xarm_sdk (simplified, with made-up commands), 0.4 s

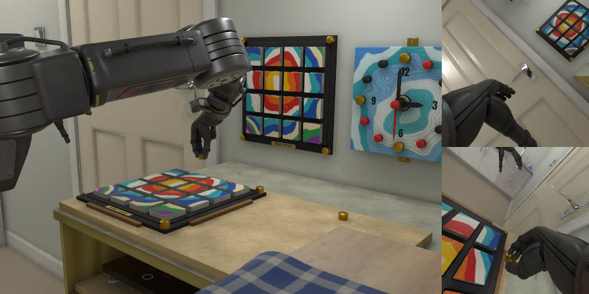R 611 -2 87, 0 0 -100, 29 96 0, 11, tips 13 26 104, 20 49 105, 5 50 105, -9 35 47, -18 35 43. L 500 380 129, 71 0 -71, -71 0 -71, 81, tips 13 10 103, 18 -89 104, 3 -90 105, -11 -90 102, -24 -88 86. Base. Camera -187 -801 344, 72 66 -21, 68 -74 -1
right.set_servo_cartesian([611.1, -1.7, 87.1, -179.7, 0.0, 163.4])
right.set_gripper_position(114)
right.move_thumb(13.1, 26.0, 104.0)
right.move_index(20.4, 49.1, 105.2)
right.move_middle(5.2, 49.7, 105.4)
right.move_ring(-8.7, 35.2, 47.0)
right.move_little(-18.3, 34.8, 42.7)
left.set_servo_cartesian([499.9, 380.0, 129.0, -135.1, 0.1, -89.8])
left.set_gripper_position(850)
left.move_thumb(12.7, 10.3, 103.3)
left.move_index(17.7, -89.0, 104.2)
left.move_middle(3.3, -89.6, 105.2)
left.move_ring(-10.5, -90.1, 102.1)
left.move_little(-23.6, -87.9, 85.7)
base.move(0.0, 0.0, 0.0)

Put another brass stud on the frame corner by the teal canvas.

right.set_servo_cartesian([607.3, 82.5, 68.2, -180.1, 0.2, 164.4])
right.set_gripper_position(0)
right.move_thumb(13.9, 36.8, 100.8)
right.move_index(19.2, 43.4, 103.3)
right.move_middle(5.0, 43.9, 103.0)
right.move_ring(-8.8, 35.3, 46.8)
right.move_little(-18.0, 34.8, 42.6)
left.set_servo_cartesian([499.9, 380.1, 128.9, -135.1, 0.2, -89.9])
